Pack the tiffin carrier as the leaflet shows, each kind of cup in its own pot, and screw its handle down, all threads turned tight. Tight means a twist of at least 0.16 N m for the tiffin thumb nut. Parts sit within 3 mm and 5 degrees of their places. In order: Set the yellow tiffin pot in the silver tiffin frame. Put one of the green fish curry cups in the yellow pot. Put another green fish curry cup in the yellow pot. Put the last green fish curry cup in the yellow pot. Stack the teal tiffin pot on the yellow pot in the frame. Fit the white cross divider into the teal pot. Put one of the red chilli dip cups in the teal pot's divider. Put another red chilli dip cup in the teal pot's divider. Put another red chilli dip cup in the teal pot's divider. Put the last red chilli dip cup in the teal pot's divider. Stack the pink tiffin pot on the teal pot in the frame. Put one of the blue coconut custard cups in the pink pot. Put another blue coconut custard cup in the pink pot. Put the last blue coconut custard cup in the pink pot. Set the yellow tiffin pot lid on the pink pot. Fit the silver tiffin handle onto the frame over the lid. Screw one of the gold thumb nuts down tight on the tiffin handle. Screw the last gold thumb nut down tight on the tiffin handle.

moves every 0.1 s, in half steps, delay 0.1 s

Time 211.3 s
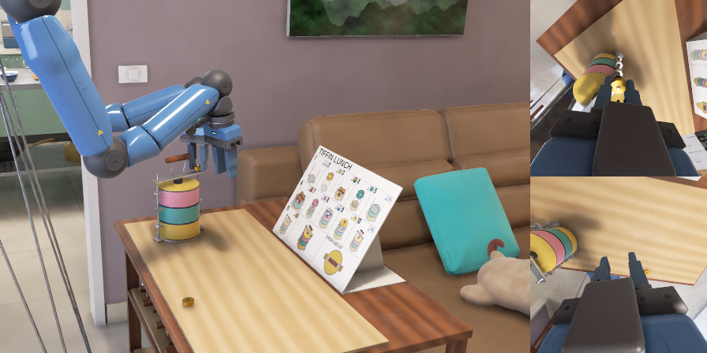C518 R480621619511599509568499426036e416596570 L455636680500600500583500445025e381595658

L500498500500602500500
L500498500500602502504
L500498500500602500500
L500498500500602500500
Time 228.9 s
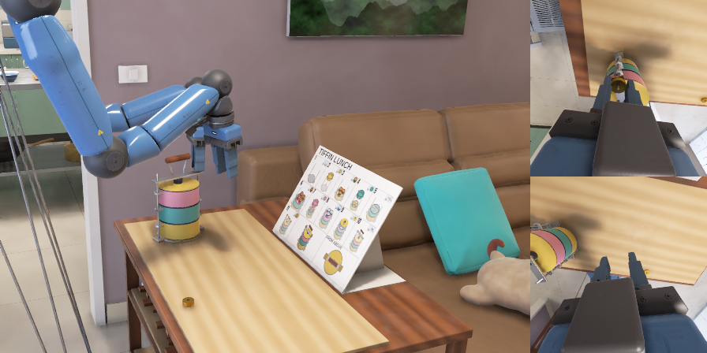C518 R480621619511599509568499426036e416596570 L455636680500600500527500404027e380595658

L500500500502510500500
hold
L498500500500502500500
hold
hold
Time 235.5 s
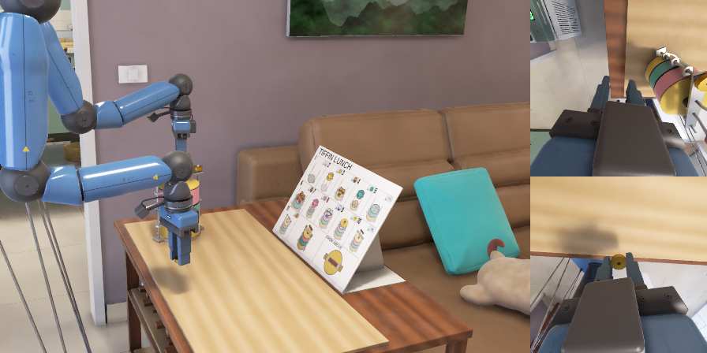C518 R451659586502600504567501426027e381602544 L439639710499600500522500402032e374596666

R460454591506474498500
R460456591506474498500
R460456591506474498500
R462454591506474498500
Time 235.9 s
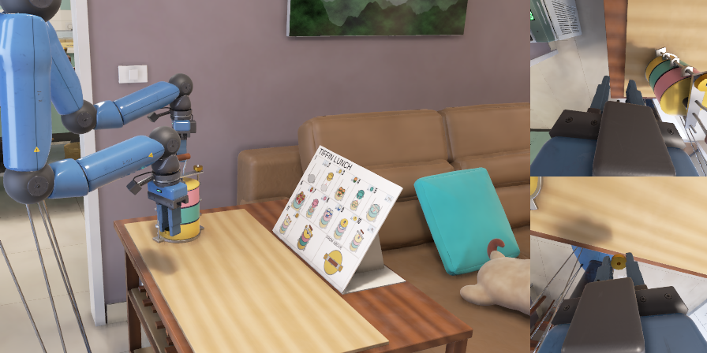C518 R443649606504600508580502440027e386602545 L439639710499600500522500402032e374596666

R462454591506472496500
R460454591506474496500
R460454593506474496500
R460454591504474496500
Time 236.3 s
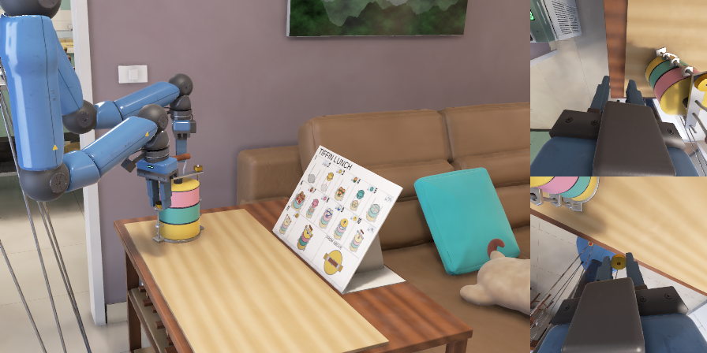C518 R434639626505599512590500457027e392602552 L439639710499600500522500402032e374596666

R462456587504474496500
R466460581504476496500
R475470559504484498500
R485482534502490500500
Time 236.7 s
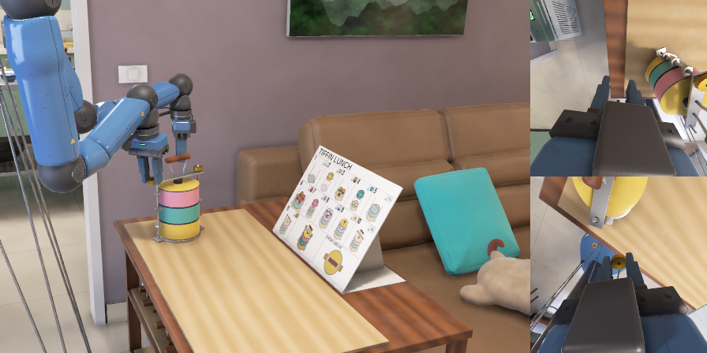C518 R428631641506599515596498472027e396601564 L439639711499600500522500402032e374596666

R492492516502494500500
R498496506
R500498500
hold
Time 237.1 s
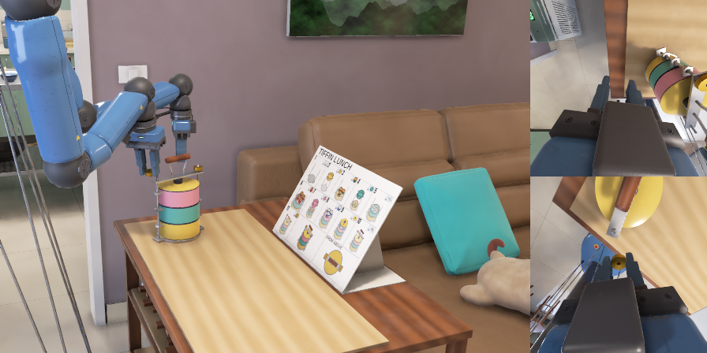C518 R426630644506598516597498475027e396601565 L439639710499600500522500402032e374596666

hold
R500500506498500500500
R502500512494500500500
R506500522490500502500
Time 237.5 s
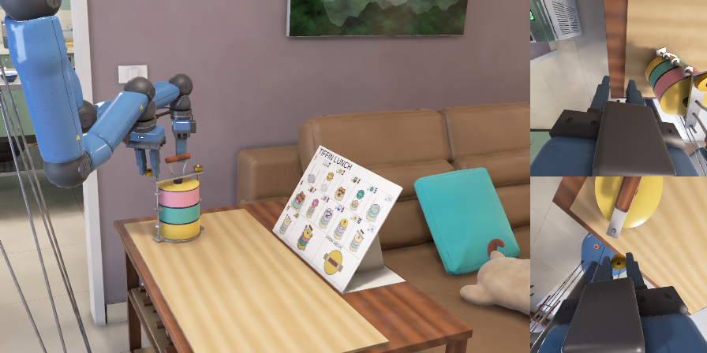C518 R426630645506599515597498475027e397600567 L439639710499600500522500402032e374596666

R509500532488500504500
R509500536486500506500
R509502536486500506500
R507502532488500504500
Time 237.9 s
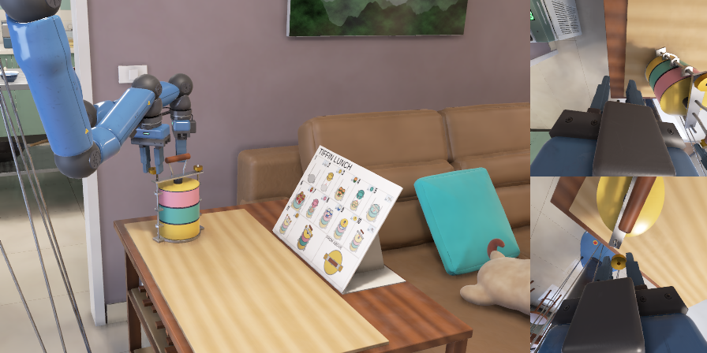C518 R428630652502600505597499475027e401596579 L439639710499600500522500402032e374596666

R504504522492500502500
R502506512
R500506504
R500510500500500500500
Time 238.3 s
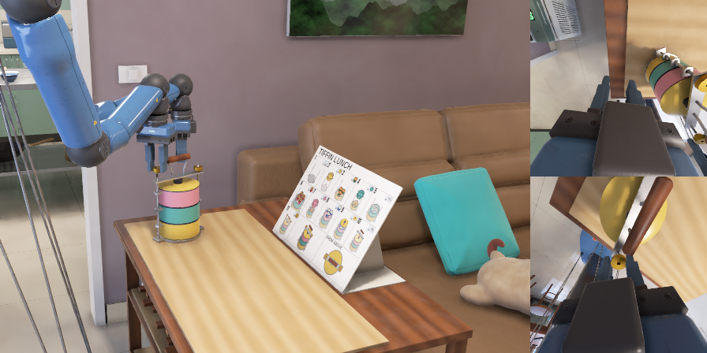C518 R429632656500600500597500475027e403594584 L439639711499600500522500402032e374596666

R500512498
R500514500
R500516500
R500512500
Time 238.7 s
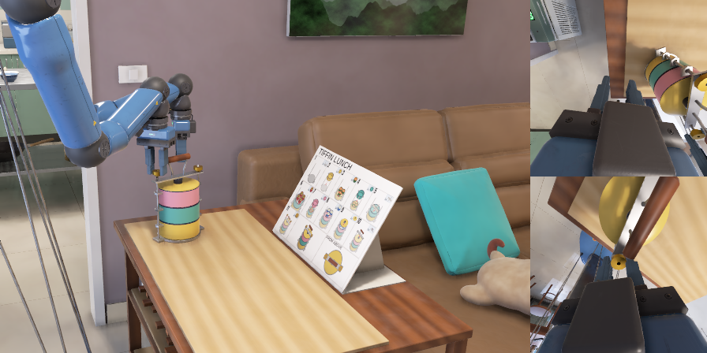C518 R429634656500600500597500475027e402595583 L439639710499600500522500402032e374596666

R500508500
hold
hold
hold
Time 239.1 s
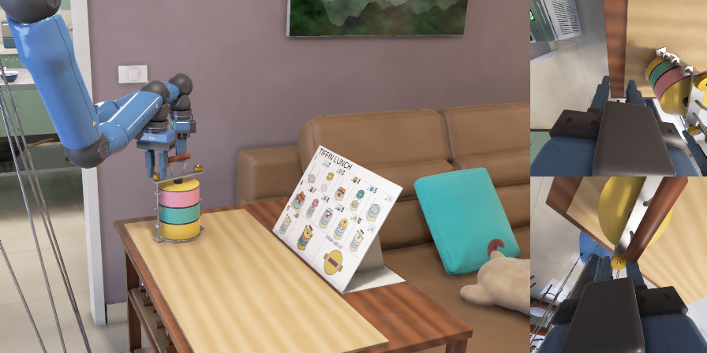C518 R429636656500600500597500475027e402595583 L439639710500600500522500402032e374596666

R500502500500538500500
R500502500500574500500
R500502500500588500500
R500502500500590500500
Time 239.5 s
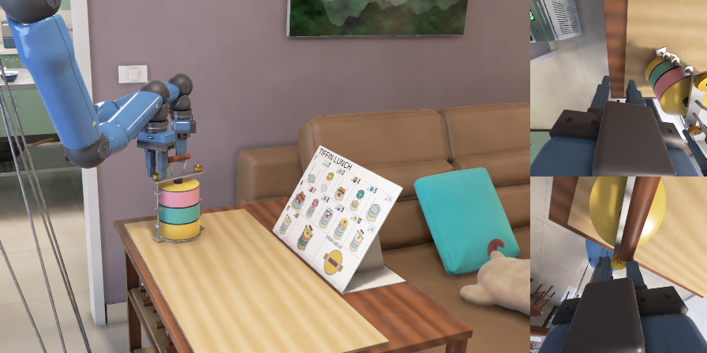C518 R429636656500600500577500436027e402595583 L439639710499600500522500402032e374596666

R500502500500590500500
R500502502500590500500
R500502502500592500500
R500502502500584500510
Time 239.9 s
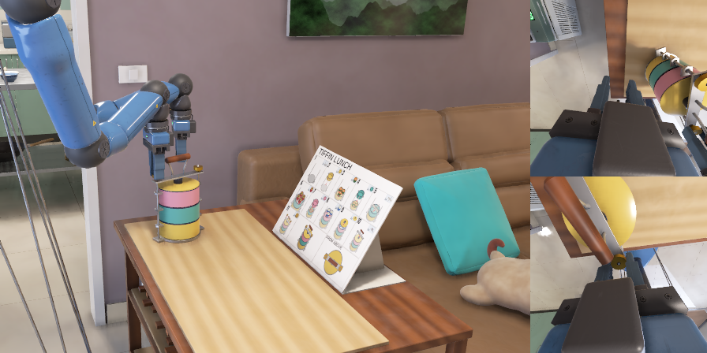C518 R429636656500600500529500404027e402595583 L439639710500600500522500402032e374596666

R500502500500552500505
R500502500500512500500
R500504500500462500500
R500502500500420500500
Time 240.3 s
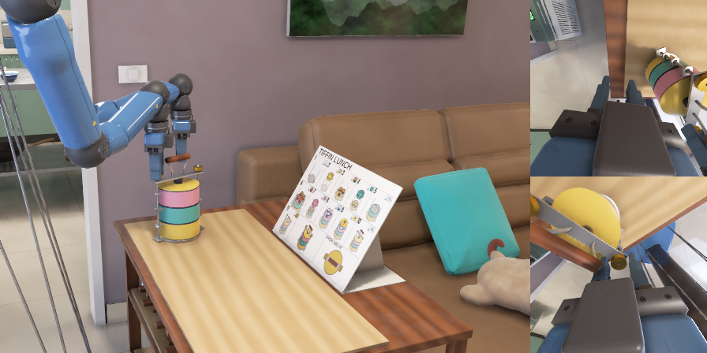C518 R429636656500600500510500401032e402595583 L439639711499600500522500402032e374596666

R500502500500402500500
R500500500500400500500
R500498500500400500500
R500498500500400500500
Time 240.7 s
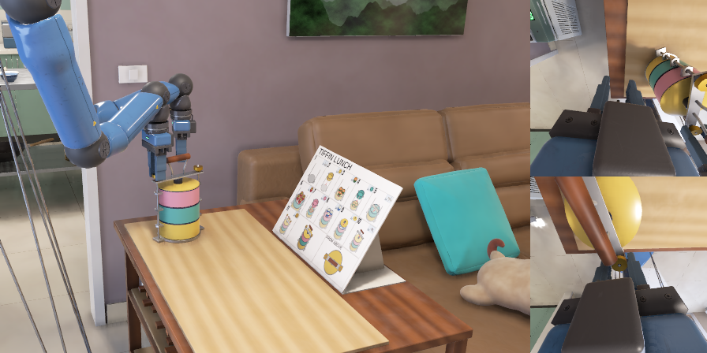C518 R429637656500600500569500427032e402595583 L439639710499600500522500402032e374596666

R500500500500398500500
R500500500500406500487
R500500498500442500500
R500500498500488500500
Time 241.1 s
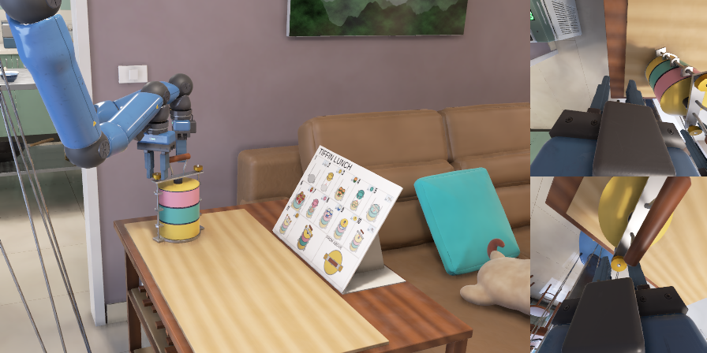C518 R429636656500600500600500492032e402595583 L439639711499600500522500402032e374596666

R500500500500540500500
R500500500500580500500
R500500500500598500500
R500500500500602500500
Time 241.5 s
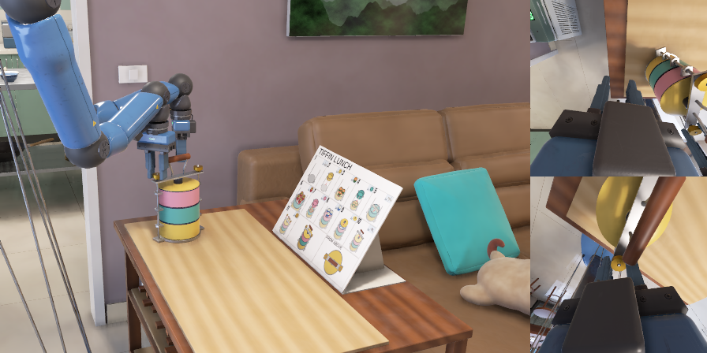C518 R429637656500600500589500454027e402595583 L439639710499600500522500402032e374596666

R500500500500602500500
R500500500500600500500
R500500500500600500500
R500500500500594500510
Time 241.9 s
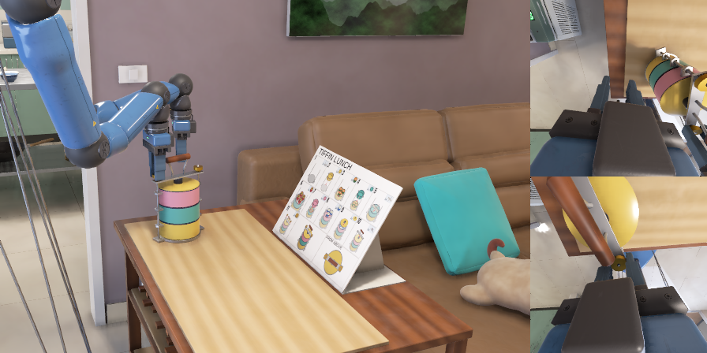C518 R429637656500600500532500405027e402595583 L439639710499600500522500402032e374596666

R498498500500558500505
R498498500500514500500
R498498502500460500500
R498498502500418500500
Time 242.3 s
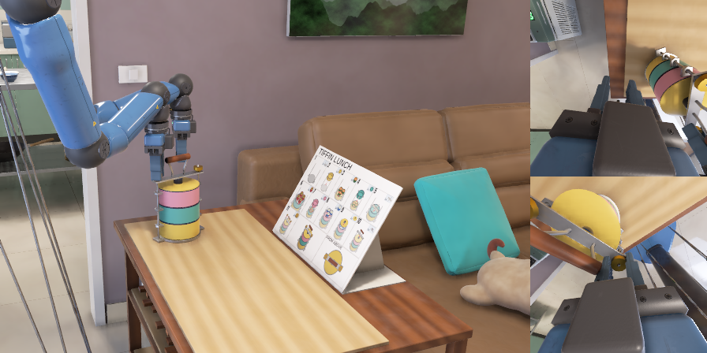C518 R429636656500600500510500400032e402595583 L439639710499600500522500402032e374596666

R500500500500402500500
R500500498500398500500
R500500498500398500500
R500500500500400500500
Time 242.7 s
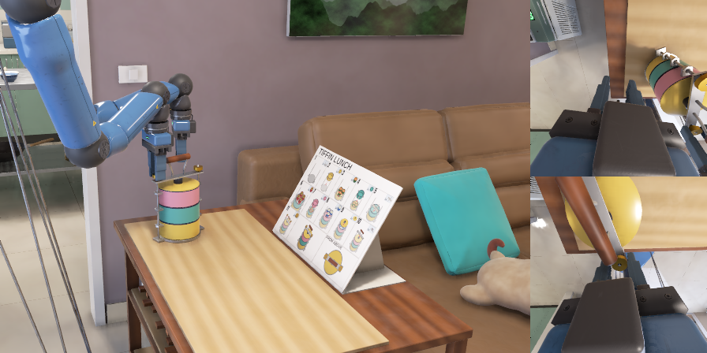C518 R429636656500600500569500428032e402595583 L439639711500600500522500402032e374596666

R500500500500400500500
R500500500500406500487
R500500500500442500500
R500498500500488500500
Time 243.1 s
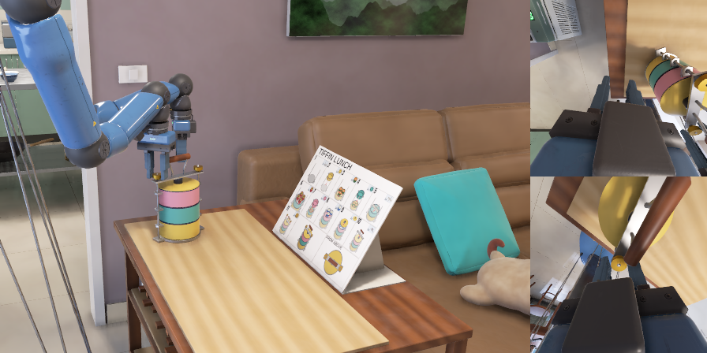C518 R429637656500600500599500489032e402595583 L439639710499600500522500402032e374596666

R500498500500540500500
R500498500500580500500
R500498500500598500500
R500498500500602500500
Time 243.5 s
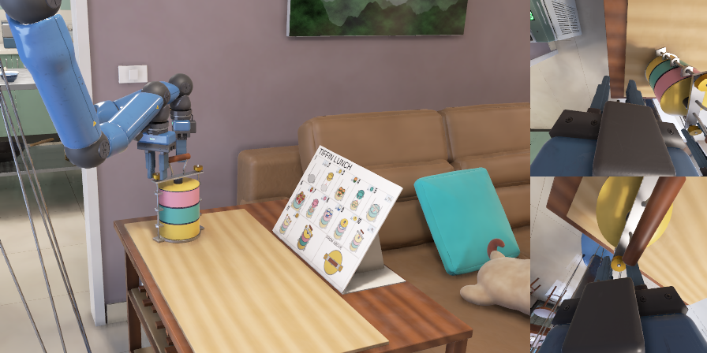C518 R429637656500600500589500454027e402595583 L439639710499600500522500402032e374596666

R500498500500602500500
R498498500500602500500
R498498500500600500500
R498498500500594500510
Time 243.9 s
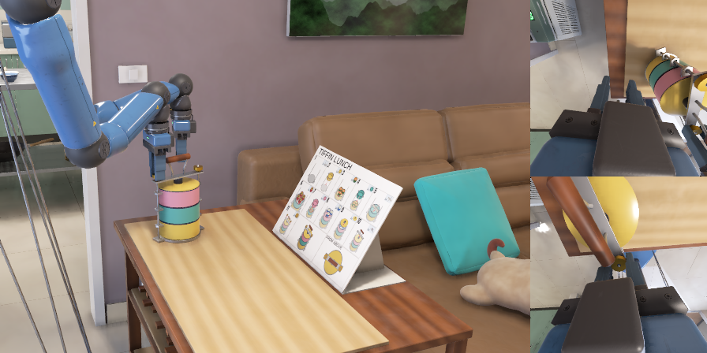C518 R429637656500600500522500403027e402595583 L439639710499600500522500402032e374596666

R498498500500558500505
R498498500500512500500
R498498500500460500500
R498500500500420500500
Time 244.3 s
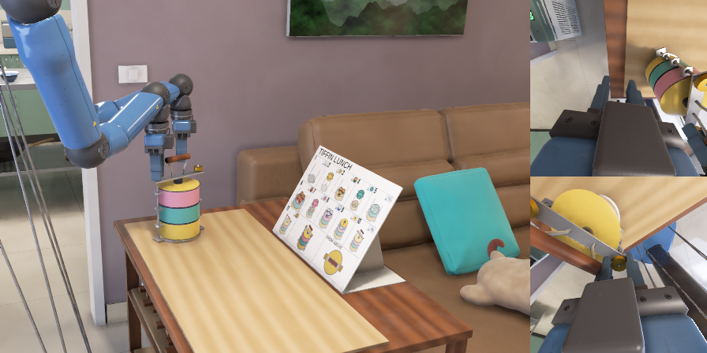C518 R429636656500600500503500400032e402595583 L439639710499600500522500402032e374596666

R500500500500402500500
R500500500500398500500
R500500500500398500500
R500500500500400500500
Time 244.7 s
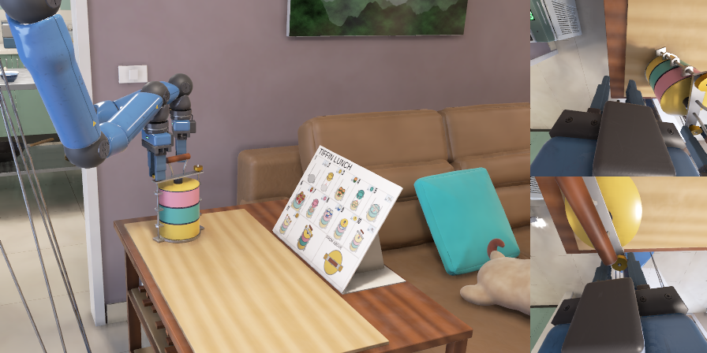C518 R429637657500600500569500428032e402595583 L439639710499600500522500402032e374596666

R500500500500400500500
R500498500500406500500
R500498498500440500500
hold
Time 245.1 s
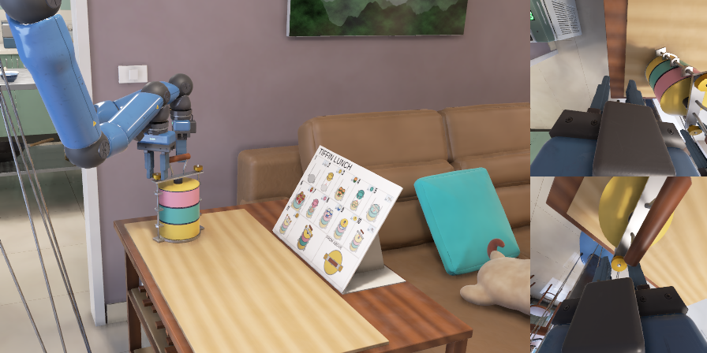C518 R429636656500600500600500492032e402595583 L439639710499600500522500402032e374596666

hold
R500500500
R500500500500500500487
R500500500500500498500
R500500500498508498500
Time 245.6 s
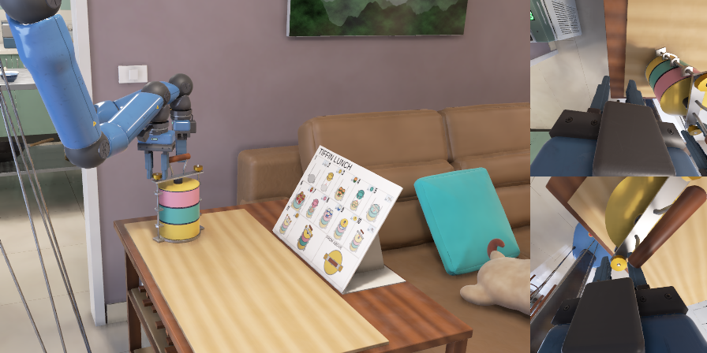C518 R429637656500600500600500493027e402595583 L439639710499600500522500402032e374596666

R500500500500544500500
R500500500500580500500
R500500498500598500500
R500500498500602500500
